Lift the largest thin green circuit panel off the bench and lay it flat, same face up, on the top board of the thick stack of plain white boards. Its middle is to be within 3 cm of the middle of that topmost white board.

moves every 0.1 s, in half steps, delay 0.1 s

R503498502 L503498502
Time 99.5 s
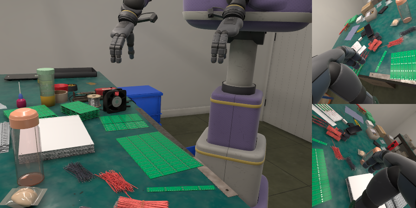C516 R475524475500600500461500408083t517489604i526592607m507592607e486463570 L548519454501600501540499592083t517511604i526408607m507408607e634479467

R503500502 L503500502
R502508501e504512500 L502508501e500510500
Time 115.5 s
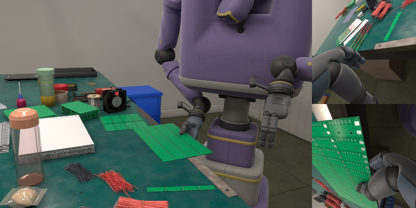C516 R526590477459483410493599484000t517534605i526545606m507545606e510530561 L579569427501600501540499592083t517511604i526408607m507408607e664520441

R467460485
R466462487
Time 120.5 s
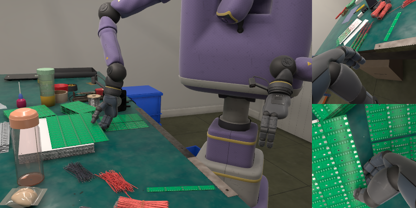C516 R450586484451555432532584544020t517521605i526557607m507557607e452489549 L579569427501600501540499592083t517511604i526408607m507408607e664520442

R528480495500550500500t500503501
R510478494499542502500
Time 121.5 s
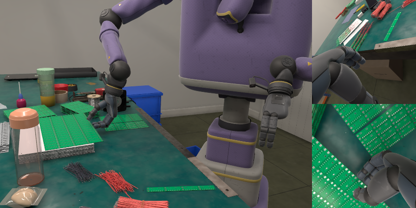C516 R446582479428554457547584528018t517523606i526557607m507557607e453494544 L579569427501600501540499592083t517511604i526408607m507408607e664520442

R484498491
R490496494
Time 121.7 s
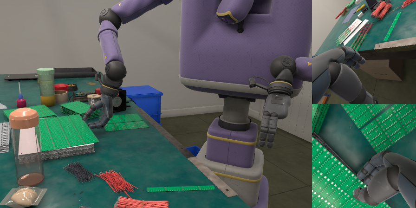C516 R443582478428554457547584528018t517523606i526557607m507557607e453494543 L579569427501600501540499592083t517511604i526408607m507408607e664520442

R494496499
hold
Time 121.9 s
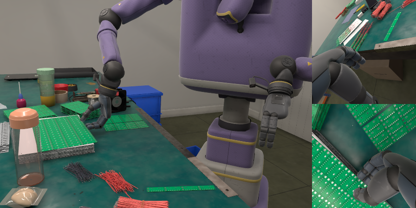C516 R442582477428555457547584528018t517523606i526557607m507557607e453494543 L579569427501600501540499592083t517511604i526408607m507408607e664520442

hold
hold
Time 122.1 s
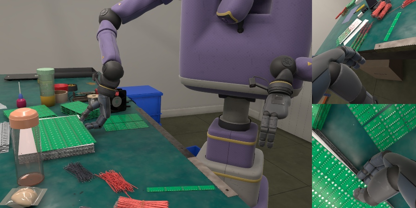C516 R442582477428554457547584528019t517523606i526557607m507557607e453494543 L579569427501600501540499592083t517511604i526408607m507408607e664520442

R507496504t500495500i500506500m500505500
R517492507t500483500i500520499m500515500
R529486514t500482500i500518500m500516500
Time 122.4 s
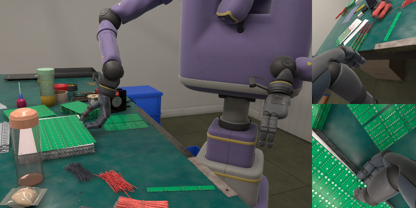C516 R442582477428554457547584528020t517523606i526558607m507558607e453494543 L579569427501600501540499592083t517511604i526408607m507408607e664520442

R539478520m500512500
R549466526i500505500
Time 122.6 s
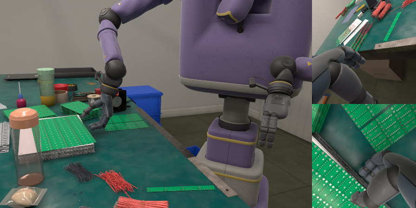C516 R445580478428554457547584528044t517511606i526571607m507571607e453493544 L579569427501600501540499592083t517511604i526408607m507408607e664520442

R556454528
R557448529
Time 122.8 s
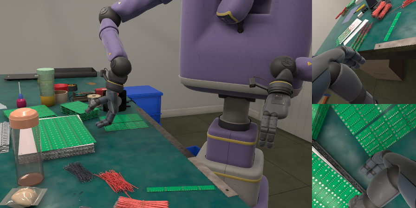C516 R450577481428554457547584528054t517506606i526575607m507575607e452491546 L579569427501600501540499592083t517511604i526408607m507408607e664520442

R555448529
R549450526
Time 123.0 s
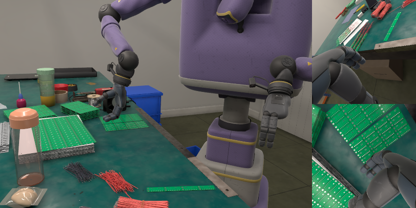C516 R456572484428555457547584528055t517505606i526575607m507575607e452489548 L579569427501600501540499592083t517511604i526408607m507408607e664520442

R544456523
R533466519
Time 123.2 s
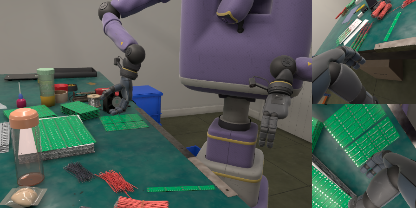C516 R461567487428554457547584528055t517504606i526575607m507575607e451487550 L579569427501600501540499592083t517511604i526408607m507408607e664520442

R521478512
R510488506
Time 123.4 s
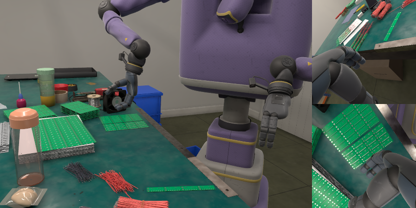C516 R465563489428555457547584528055t517504606i526575607m507575607e451485551 L579569427501600501540499592083t517511604i526408607m507408607e664520442

hold
hold
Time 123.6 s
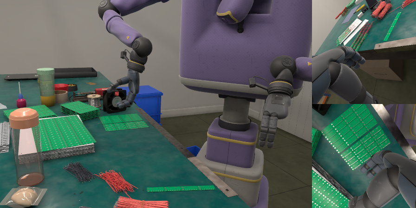C516 R466562489428555457547584528055t517504606i526575607m507575607e451485551 L579569427501600501540499592083t517511604i526408607m507408607e664520442

hold
hold
R503498499
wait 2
